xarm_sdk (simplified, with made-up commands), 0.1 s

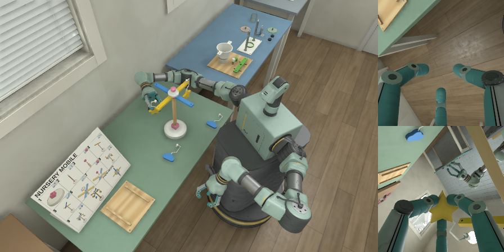R 485 -382 208, 6 98 -20, -45 20 87, 31, tips 0 -13 147, 13 11 149, -34 21 148. L 471 177 163, 42 -3 -91, -79 -50 -35, 46, tips 0 31 147, 27 -15 147, -27 -16 147. Base. Camera 758 559 1298, -28 -55 -79, -89 45 0
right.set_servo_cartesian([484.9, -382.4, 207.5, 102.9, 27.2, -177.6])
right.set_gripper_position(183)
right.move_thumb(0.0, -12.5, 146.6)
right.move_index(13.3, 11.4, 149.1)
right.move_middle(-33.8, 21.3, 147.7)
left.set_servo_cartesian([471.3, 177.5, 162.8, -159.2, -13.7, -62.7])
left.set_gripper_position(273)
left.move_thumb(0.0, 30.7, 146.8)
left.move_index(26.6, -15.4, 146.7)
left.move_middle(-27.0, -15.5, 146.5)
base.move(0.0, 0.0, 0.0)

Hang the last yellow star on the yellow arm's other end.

right.set_servo_cartesian([487.3, -345.2, 226.0, 91.4, 25.2, -182.7])
right.set_gripper_position(95)
right.move_thumb(0.0, -4.1, 142.7)
right.move_index(6.1, 6.1, 145.7)
right.move_middle(-25.3, 16.0, 146.0)
left.set_servo_cartesian([471.2, 177.4, 162.8, -159.2, -13.7, -62.7])
left.move_thumb(0.0, 30.8, 146.8)
left.move_index(26.7, -15.4, 146.7)
left.move_middle(-27.1, -15.7, 146.4)
base.move(0.0, 0.1, 0.0)
